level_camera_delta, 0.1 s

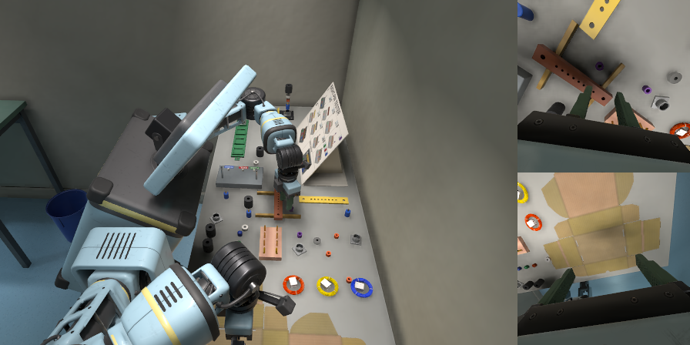R -34 705 333, 0 100 0, -4 0 -100, 110. L 96 907 892, 0 100 1, 39 1 -92, 41. Base. Camera 983, 0 65 76, 100 0 0

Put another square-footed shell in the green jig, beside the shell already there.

R500501500500500500500 L511501447500500500500 B500500500
